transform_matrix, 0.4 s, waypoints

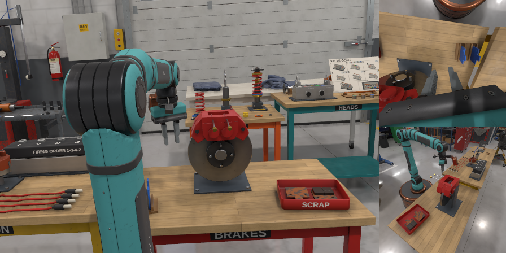R 559 83 988, 8 0 -100, -58 81 -4, 28. Base. Camera -517 -306 1322, 93 28 -25, 27 -96 -6
matrix: -0.811 -0.581 0.077 0.559 -0.582 0.813 0.002 0.083 -0.064 -0.043 -0.997 0.988; gripper: 0.028
base: 0.000 0.000 0.000

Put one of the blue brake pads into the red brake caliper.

matrix: -0.924 -0.383 -0.003 0.540 -0.383 0.924 -0.004 0.173 0.004 -0.002 -1.000 0.873
